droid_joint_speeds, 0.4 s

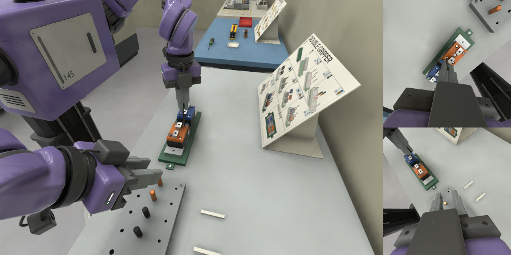R joints 151 95 32 126 -49 -67 -17, 450 -249 187, 33 63 -71, 88 -47 -1, 26. L joints 131 13 56 104 -33 -72 31, 436 4 160, 2 -3 -100, -85 -53 0, 4. Torso joints 772. Base. Camera 580 -408 471, -20 71 -68, 96 27 0

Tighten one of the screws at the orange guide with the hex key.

[0.00, 0.00, 0.00, 0.00, 0.00, 0.00, 0.00, 0.72, -0.45, 0.19, 0.44, -0.07, -0.20, -0.51, -1.92, 1.00, 0.000, 0.000, 0.000, 0.000]
